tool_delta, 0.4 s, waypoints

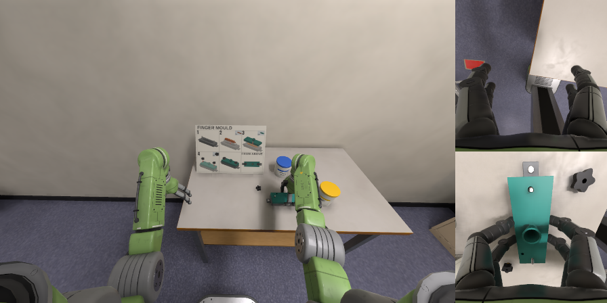R 313 708 431, 0 100 -1, -2 -1 -100, 50, tips 18 -32 146, 18 34 146, -18 34 146, -18 -32 146. L -244 608 355, 0 100 0, 99 0 14, 126, tips 18 74 147, 18 -74 147, -18 -74 147, -18 74 147. Base. Camera 747, 0 67 74, 100 0 0

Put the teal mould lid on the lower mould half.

R500502502500500500485t500523493i500467489m500466488r500533488 L501500500 B500500500
